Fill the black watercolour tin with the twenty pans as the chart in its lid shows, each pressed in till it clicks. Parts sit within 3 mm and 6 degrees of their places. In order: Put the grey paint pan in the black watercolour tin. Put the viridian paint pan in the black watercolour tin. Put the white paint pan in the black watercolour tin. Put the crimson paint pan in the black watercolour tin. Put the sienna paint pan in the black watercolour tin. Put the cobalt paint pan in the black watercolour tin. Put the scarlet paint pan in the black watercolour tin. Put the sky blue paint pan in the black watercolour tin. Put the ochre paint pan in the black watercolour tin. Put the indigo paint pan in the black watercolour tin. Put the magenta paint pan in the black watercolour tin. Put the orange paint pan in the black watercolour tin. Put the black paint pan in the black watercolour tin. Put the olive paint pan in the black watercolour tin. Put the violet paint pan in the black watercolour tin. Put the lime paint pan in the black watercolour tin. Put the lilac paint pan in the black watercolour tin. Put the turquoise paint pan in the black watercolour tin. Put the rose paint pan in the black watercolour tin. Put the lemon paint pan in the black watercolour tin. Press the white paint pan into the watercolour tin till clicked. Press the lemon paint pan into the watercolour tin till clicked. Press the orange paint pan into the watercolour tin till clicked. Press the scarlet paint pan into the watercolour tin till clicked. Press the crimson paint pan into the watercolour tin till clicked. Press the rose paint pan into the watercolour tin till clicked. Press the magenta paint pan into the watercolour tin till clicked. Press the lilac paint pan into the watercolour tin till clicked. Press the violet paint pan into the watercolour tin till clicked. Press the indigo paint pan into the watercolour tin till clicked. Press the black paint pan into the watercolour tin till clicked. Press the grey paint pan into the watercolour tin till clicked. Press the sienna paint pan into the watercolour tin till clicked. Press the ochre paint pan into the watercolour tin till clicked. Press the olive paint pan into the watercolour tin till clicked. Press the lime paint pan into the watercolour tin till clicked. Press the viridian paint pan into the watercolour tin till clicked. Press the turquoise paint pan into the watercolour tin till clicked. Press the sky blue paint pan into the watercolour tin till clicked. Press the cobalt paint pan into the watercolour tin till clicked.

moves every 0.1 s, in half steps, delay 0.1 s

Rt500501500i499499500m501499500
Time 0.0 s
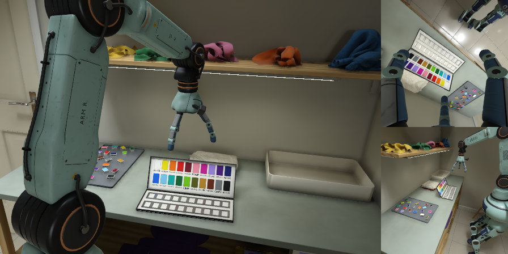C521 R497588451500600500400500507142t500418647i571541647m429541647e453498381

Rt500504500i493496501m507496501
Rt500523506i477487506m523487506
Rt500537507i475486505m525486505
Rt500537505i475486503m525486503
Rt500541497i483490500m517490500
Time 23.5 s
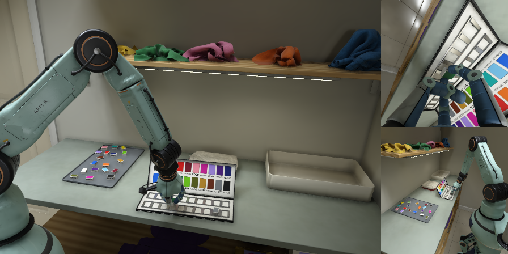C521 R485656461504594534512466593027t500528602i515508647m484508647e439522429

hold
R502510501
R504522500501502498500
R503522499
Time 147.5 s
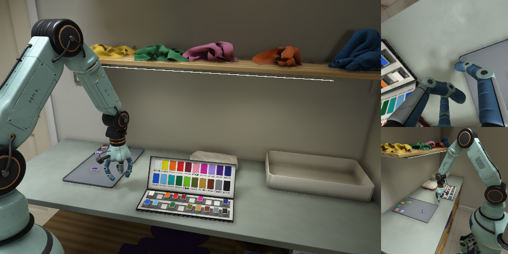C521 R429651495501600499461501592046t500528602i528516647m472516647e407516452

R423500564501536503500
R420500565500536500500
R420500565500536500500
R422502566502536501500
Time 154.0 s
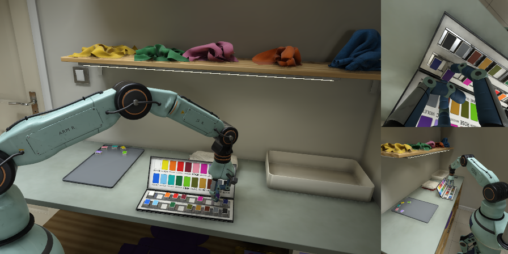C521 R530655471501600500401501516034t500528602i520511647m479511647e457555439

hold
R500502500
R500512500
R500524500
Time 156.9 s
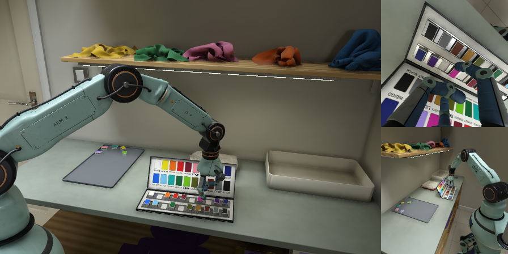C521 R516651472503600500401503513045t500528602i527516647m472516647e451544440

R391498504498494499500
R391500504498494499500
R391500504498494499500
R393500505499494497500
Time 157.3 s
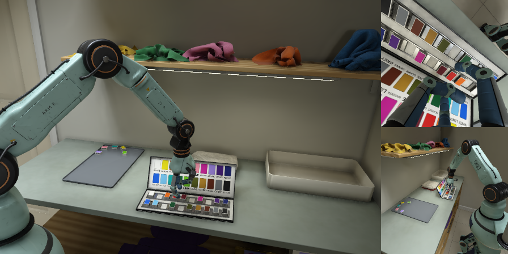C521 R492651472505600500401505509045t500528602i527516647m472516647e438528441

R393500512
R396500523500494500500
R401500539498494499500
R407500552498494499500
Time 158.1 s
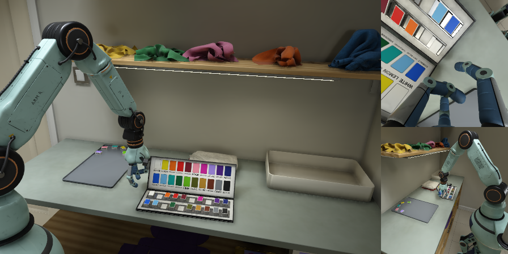C521 R451651492510600500400510500045t500528602i527516647m472516647e414518450

R457500600501494498500
R463502599501496498500
R465502600501496498500
R464500604501494498500
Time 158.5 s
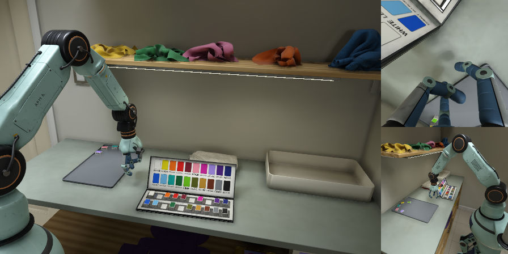C521 R442651514512599500401512496045t500528602i527516647m472516647e409524460

R465500603501494498500
R465502600502494497500
R465502600502494497500
R464500602502494497500
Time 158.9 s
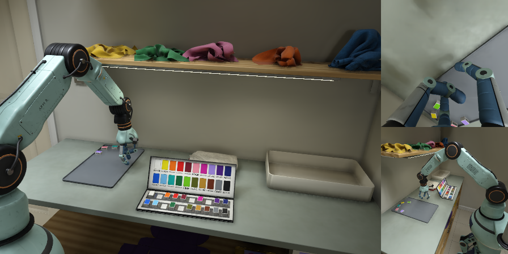C521 R434651536514599500401514492045t500528602i527516647m472516647e404534470

R464500602502494497500
R464502602502494497500
R467504596501494498500
R470506587503496499500
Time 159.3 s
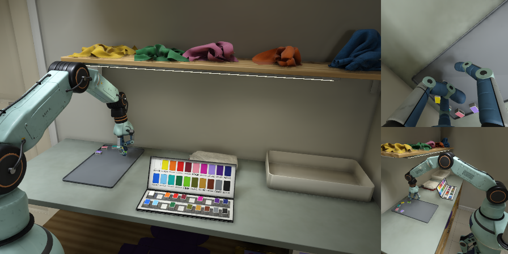C521 R425651559516599501402516487045t500528602i527516647m472516647e399549480

R479510564504498498500
R487512539
R494508518
hold
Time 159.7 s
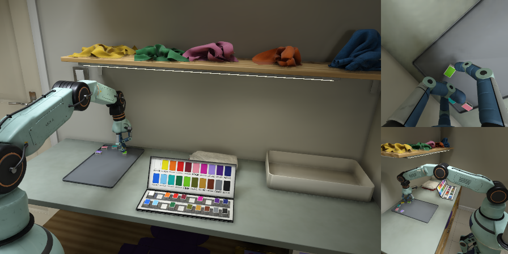C521 R421653570517598502403517486045t500528602i527516647m472516647e396567487

R502500501
hold
hold
hold
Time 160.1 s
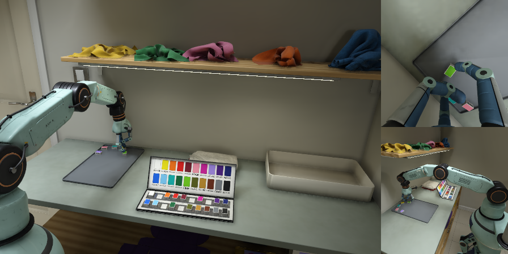C521 R421653571517598502403518486045t500528602i527516647m472516647e396568487

R499512502500498500500
R498524503
R498528503
R499522502
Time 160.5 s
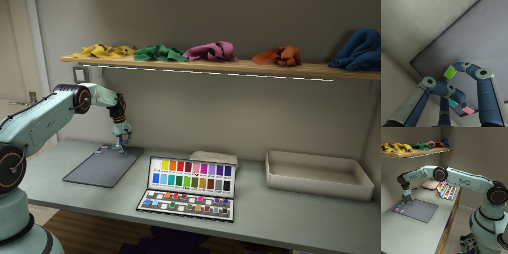C521 R421657571517598502403517485045t500528602i527516647m472516647e396570488

R500514500
hold
hold
hold
Ri492496500m508496500
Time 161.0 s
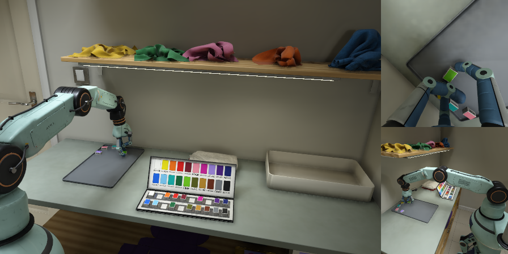C521 R421659571517598502403518485045t500528602i527516647m472516647e396572488

hold
hold
hold
Ri496497498m504497498
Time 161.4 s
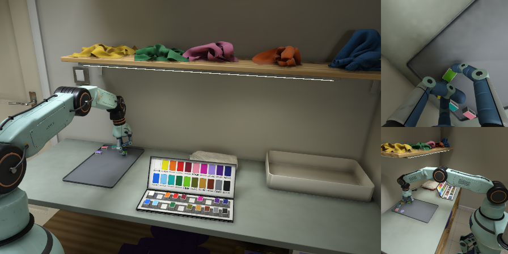C521 R421659571517598502403518485036t500528602i522513647m478512648e396572488

Ri495496497m506497497
Ri493496497m508496497
Ri492498497m509498497
Ri491500497m510499497
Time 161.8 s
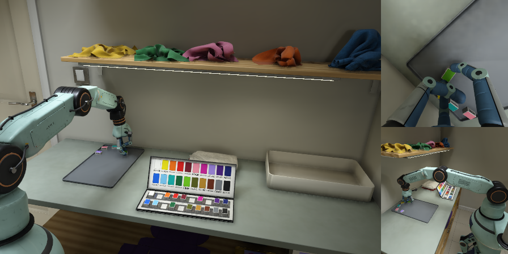C521 R421659571517598502403518485034t500528602i521510646m479510646e396572488

Ri489501497m511501497
hold
hold
R501482494
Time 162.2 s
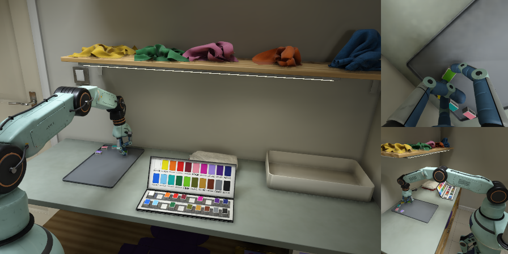C521 R421659571517598502403518485034t500528602i521511647m480511647e396572488

R506464485
R518460457500504500500
R527468426499506502500
R532478410499506502500
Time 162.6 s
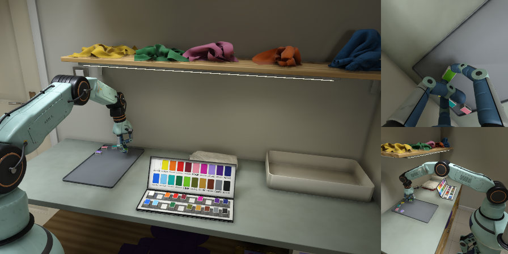C521 R424652565517598502402518487034t500528602i521511647m480512647e397561485

R535490405500508500500
R537498401498508499500
R537500401497508501500
R536500403497508501500
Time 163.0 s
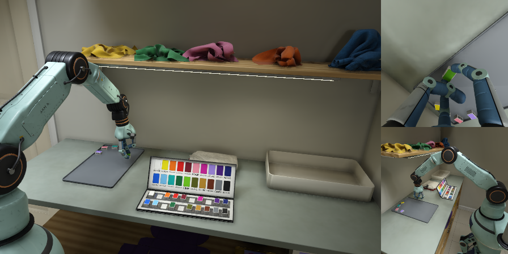C521 R432650544517598502402517492034t500528602i521511647m480512647e401540475

R536500403498506499500
R537500401500506500500
R538500404499508502500
R538500404497508501500
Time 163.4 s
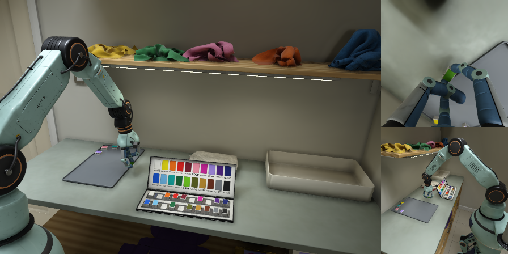C521 R440650522517599501402517498034t500528602i521511647m480512647e405529466

R538500404498508499500
R540500405498508499500
R541498406498508499500
R548500410498506499500
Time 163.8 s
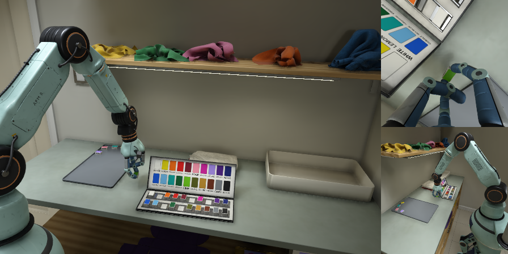C521 R449651501517599500402517503034t500528602i521511647m480512647e410521457

R556500412500506500500
R562500418499508502500
R570498425498508499500
R574500432498508499500
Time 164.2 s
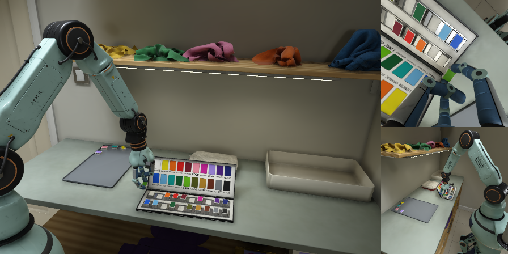C521 R461650482517599499402517509034t500528602i521511647m480512647e416517448

R582500439500508500500
R590500446500508500500
R592502454498506499500
R586506460498506499500
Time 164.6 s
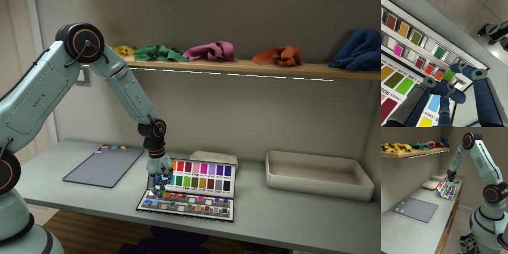C521 R480651469516599498402516514034t500528602i521511647m480512647e425519442

R578508467499506497500
R555514477
R530520488
R511514497
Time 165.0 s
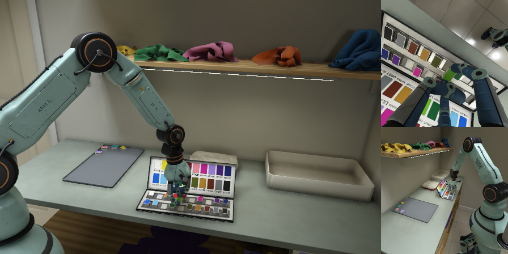C521 R495653462517599497403517517034t500528602i521511647m480512647e435524439

R503504499500500500500
hold
hold
R499512502500502500500
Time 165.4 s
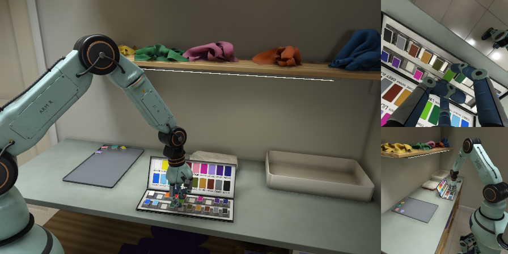C521 R496654462517599497403517517034t500528602i521511647m480512647e436525439

R501524503
R501524503
R500516500503500499500
R500508500
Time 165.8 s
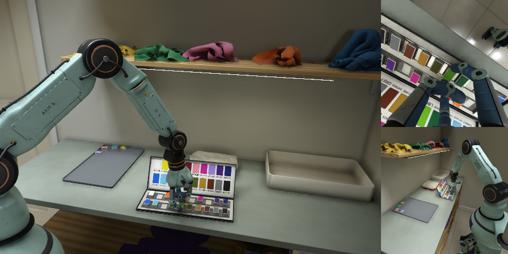C521 R496658463517599497403517518034t500528602i521511647m480512647e438528440

R500502500500500500500i498500500m501500500
R500502500
Ri496500499m502499499
Ri505505500m494504499
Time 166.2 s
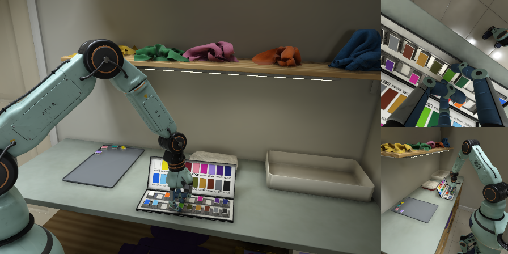C521 R496659463517599497403517518035t500528602i521511647m478512647e438528440

Ri511508500m488508499
Ri513509500m488508499
Rm494504500
Ri501500500m499500501
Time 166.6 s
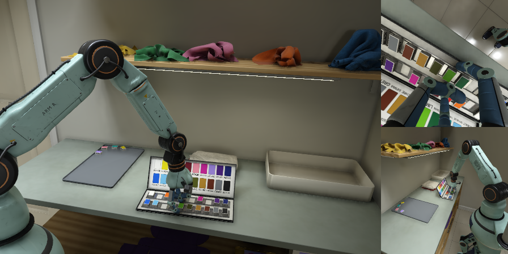C521 R496659462517599498403517518049t500528602i530518646m471517646e439528440

Ri498497501m502498502
Ri495494501m504496503
Ri493492501m505495503
Ri497498500m503497501
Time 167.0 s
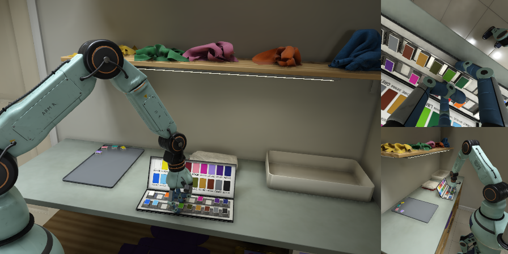C521 R496659462517599498403517518045t500528602i528515647m472515648e438528440

Ri500502500m500500499
Ri502504499m498503496
Rm498503498
Rm498502499
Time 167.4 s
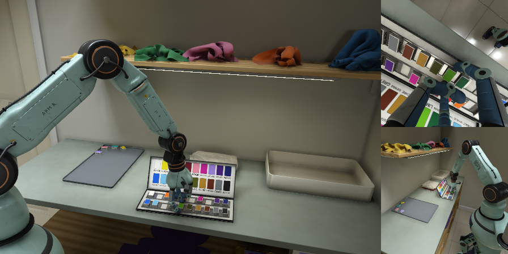C521 R496659462517599498403517518043t500528602i527515647m474515647e438528440

R498496499
R495480501
R484464507500504500500
R452462518501516503500
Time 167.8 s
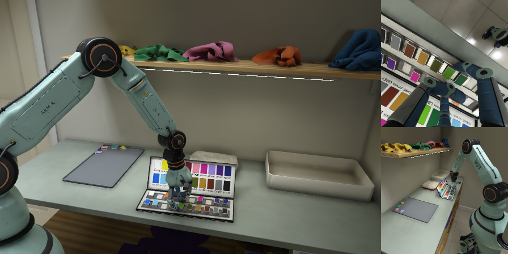C521 R495656463517599497403517519045t500528602i527516647m472516646e437527440

R421470528501526503500
R405482535501530503500
R401492539500532504500
R401500542500534504500
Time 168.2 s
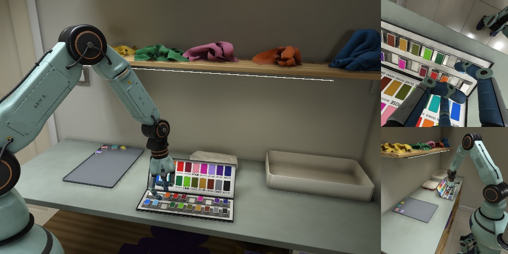C521 R477651469515599495408515537045t500528602i527516647m472516646e427520442

R404500546502534504500
R405500551502534504500
R408500555501532505500
R412502562501532505500
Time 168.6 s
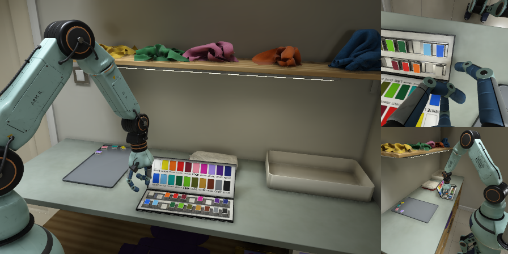C521 R456651480511599493421513559045t500528602i527516647m472516646e417517447

R418500568502534504500
R423500573502534504500
R425500577502532504500
R432502581505532503500
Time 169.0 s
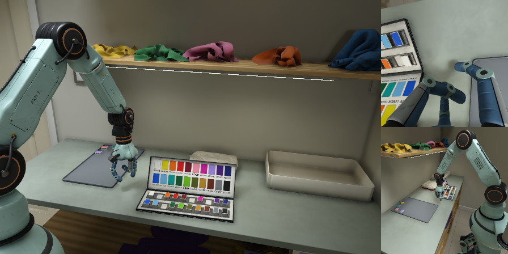C521 R437651495507599492438510578045t500528602i527516647m472516646e409518454

R437502584505532503500
R437500588503532502500
R438500586503532502500
R438502586505532503500
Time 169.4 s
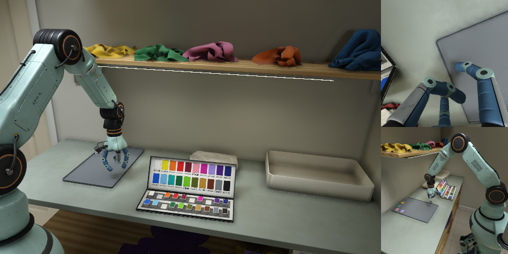C521 R423651514504600493458508591045t500528602i527516647m472516646e402523462

R437502588505534503500
R438500589503532502500
R437500588504532500500
R438500586504532500500
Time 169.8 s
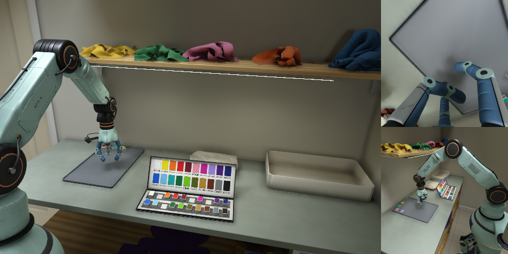C521 R409651533501600495482505598045t500528602i527516647m472516646e396531470

R438500586504532500500
R439502587504532500500
R439502587506532501500
R440504583504532500500
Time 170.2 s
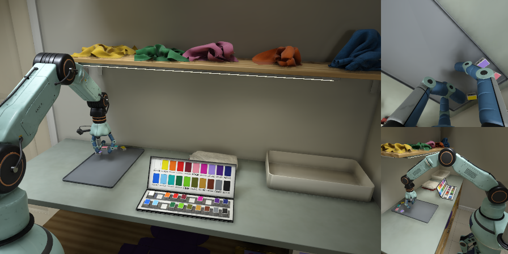C521 R395651553500600497507503600045t500528602i527516647m472516646e389542479

R448506574504528500500
R461512554504516500500
R479514532503506499500
R492510514
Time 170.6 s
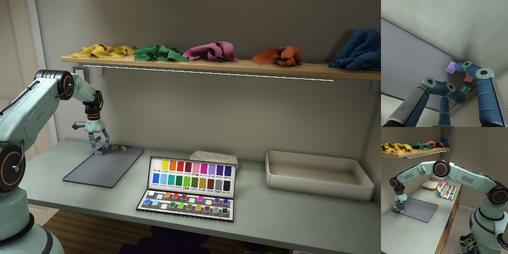C521 R385652567500600500524500597045t500528602i527516647m472516646e384557486

R498504503
hold
hold
R501510498
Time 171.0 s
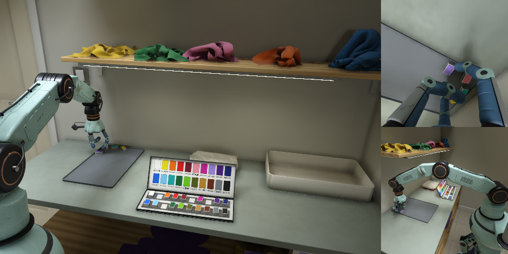C521 R384653568500600500524500597045t500528602i527516647m472516646e383560487

R502518497
R504522498
R503518499
R511510497
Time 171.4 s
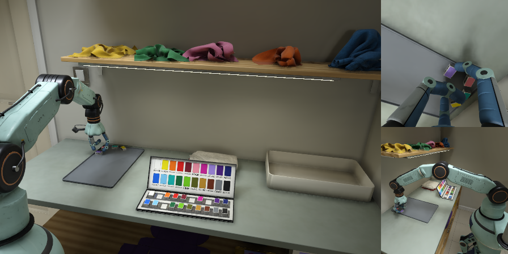C521 R384657567500600500524500597045t500528602i527516647m472516646e383561487

R519504495
R522500494
R521500496
R512502500
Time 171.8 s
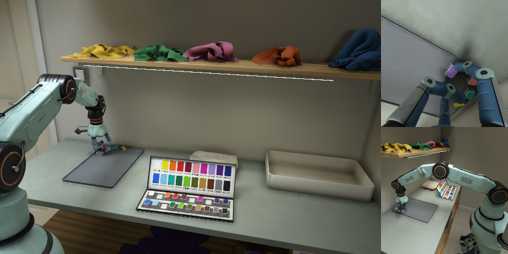C521 R388658566500600500524500597045t500528602i527516647m472516646e385561487

R500506504
R495508504i501500500
R499508502i501501500
hold
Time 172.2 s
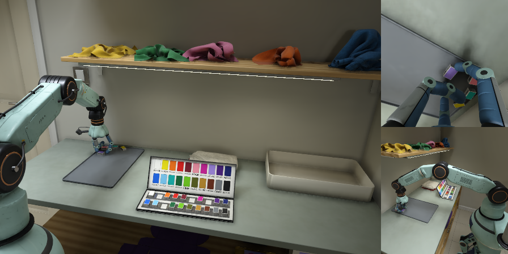C521 R389659567500600500524500597045t500528602i527516646m472516646e385562487

hold
hold
hold
Ri492495500m508495500
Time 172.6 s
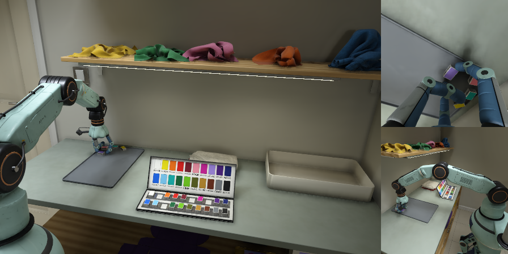C521 R389659567500600500524500597046t500528602i528516646m472516646e385562487

hold
Rm507496500
hold
Ri496498500m503499500
Ri494498499m505499499
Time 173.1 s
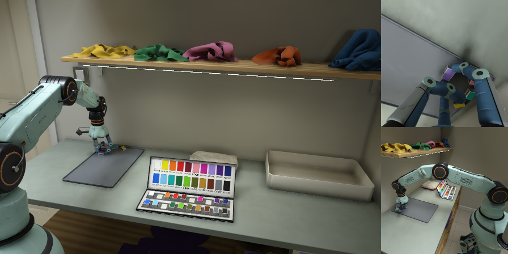C521 R389659567500600500524500597036t500528602i522512647m478512647e385562487

Ri492497499m507498499
Ri490497498m508498498
Ri490498497m509498497
Ri489499496m510498496
hold
